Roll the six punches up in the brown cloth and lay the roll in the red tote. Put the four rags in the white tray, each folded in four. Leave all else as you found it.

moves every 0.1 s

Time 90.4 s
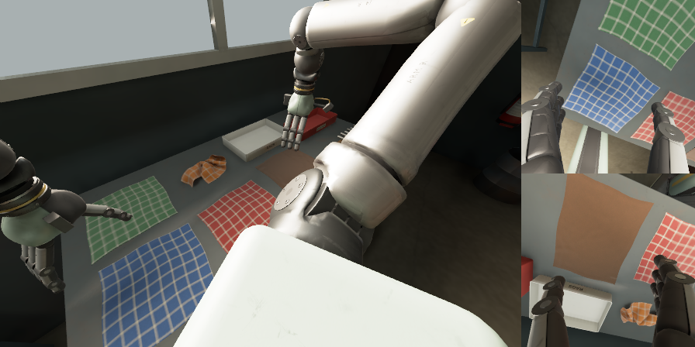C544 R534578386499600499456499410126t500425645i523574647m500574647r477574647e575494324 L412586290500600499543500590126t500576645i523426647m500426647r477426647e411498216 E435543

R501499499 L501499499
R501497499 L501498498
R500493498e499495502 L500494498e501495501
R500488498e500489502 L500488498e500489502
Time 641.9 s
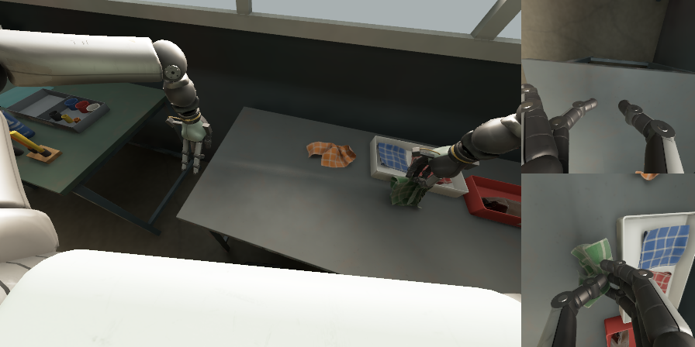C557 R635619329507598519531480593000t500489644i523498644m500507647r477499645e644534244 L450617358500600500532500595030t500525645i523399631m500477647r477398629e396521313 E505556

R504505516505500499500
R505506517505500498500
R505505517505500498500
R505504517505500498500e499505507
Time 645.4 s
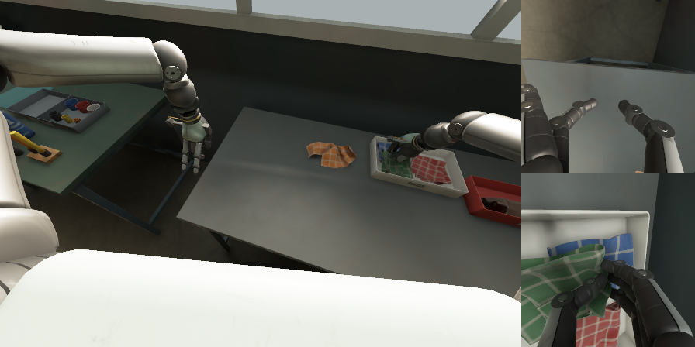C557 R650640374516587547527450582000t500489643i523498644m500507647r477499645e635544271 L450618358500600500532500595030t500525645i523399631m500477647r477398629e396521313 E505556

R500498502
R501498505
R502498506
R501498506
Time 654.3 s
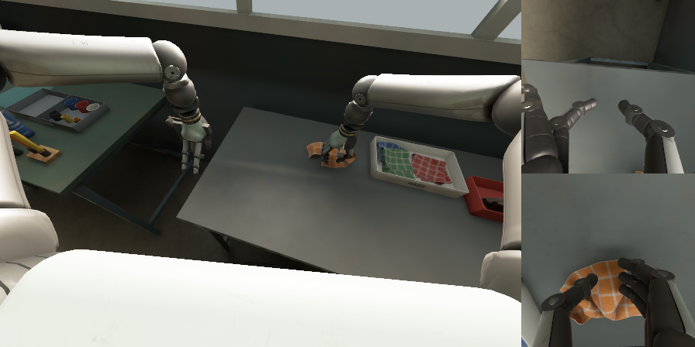C557 R578638364500600500405500532029t500475645i523523647m500523647r477523647e606533302 L450617357500600500532500595030t500525645i523399631m500477647r477398629e396521312 E505556

hold
hold
R500506499
R500512499
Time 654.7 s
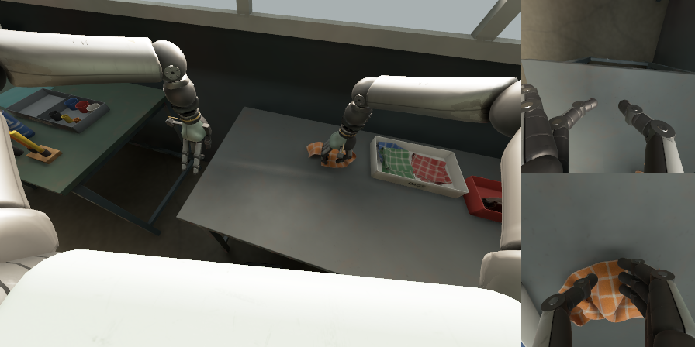C557 R578639364500600500405500532029t500475645i523523647m500523647r477523647e605533303 L450617358500600500532500595030t500525645i523399631m500477647r477398629e396521312 E505556

R500514499
R500511499
R500506498
hold
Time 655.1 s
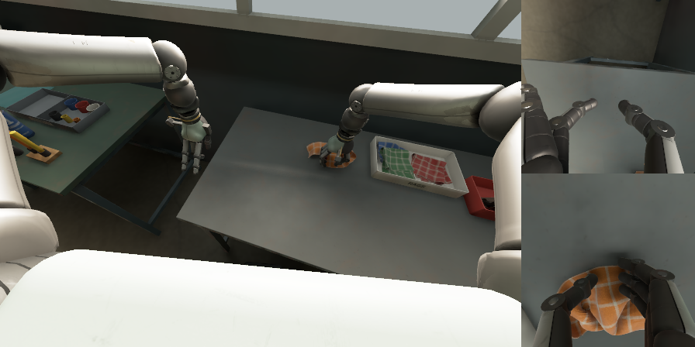C557 R578644364500600500405500532029t500475645i523523647m500523647r477523647e605536303 L450617357500600500532500595030t500525645i523399631m500477647r477398629e396521312 E505556

hold
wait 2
R500501499
R500503499
R500504499
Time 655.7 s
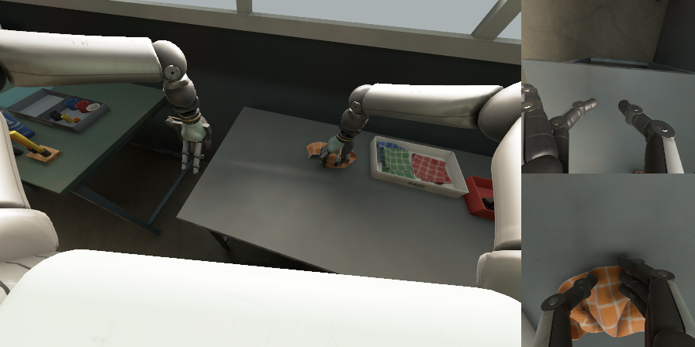C557 R578645364500600500405500532029t500475645i523523647m500523647r477523647e605537303 L450617358500600500532500595030t500525645i523399631m500477647r477398629e396521312 E505556

R500504499
hold
Rr500501500
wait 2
Rm500501501
hold
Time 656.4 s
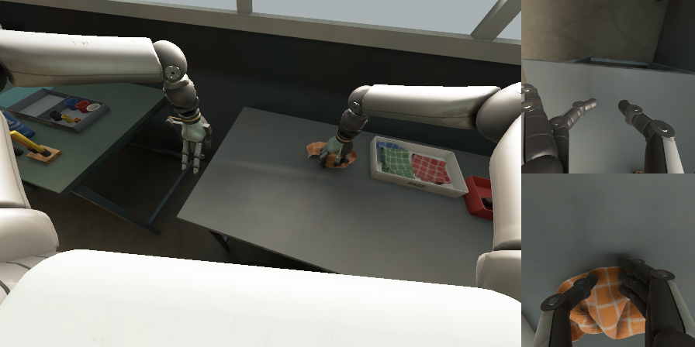C557 R578645364500600500405500532029t500475645i523523647m500522646r477522646e605537304 L450618358500600500532500595030t500525645i523399631m500477647r477398629e397521313 E505556

hold
Rt500503500i500496500m500498500r500498500
R501502498t500504500i500495500m500496500r500496500
Ri500495500m500496500
Rt500504501i500495500m500496501r500496501
Rt500504501i500495500m500496501r500496501
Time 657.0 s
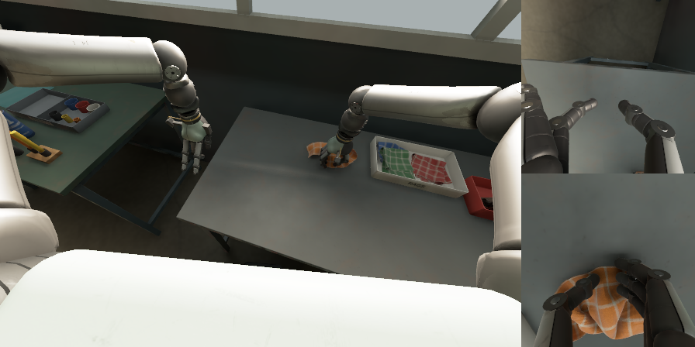C557 R578645364500600500405500532022t500479645i523518647m500519646r477519646e605537304 L450617358500600500532500595030t500525645i523399631m500477647r477398629e397521313 E505556

Rt500504500i500495500m500496500r500496500
Rt500505500i500495500m500495500r500495500
Rt500505500i500495500m500495500r500495500
Rt500505500i500495500m500495500r500495500
